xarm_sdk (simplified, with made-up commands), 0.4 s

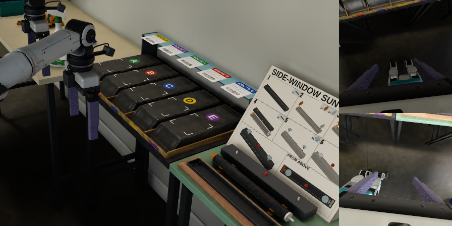R 363 -353 1151, 0 0 -100, 0 -100 0, 128. L 367 53 1158, 0 0 -100, 0 -100 0, 128. Base. Camera 0 -1317 1780, 48 72 -50, 85 -52 7
right.set_servo_cartesian([363.4, -353.4, 1151.1, -179.8, -0.2, 0.0])
right.set_gripper_position(850)
left.set_servo_cartesian([367.2, 53.4, 1158.4, -179.9, -0.1, 0.1])
left.set_gripper_position(850)
base.move(0.0, 0.0, 0.0)

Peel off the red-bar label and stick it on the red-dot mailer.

right.set_servo_cartesian([365.4, -352.5, 1150.3, -179.9, 0.0, 0.0])
left.set_servo_cartesian([368.5, 55.2, 1158.2, -180.0, 0.0, 0.1])
base.move(9.6, -0.1, -2.4)
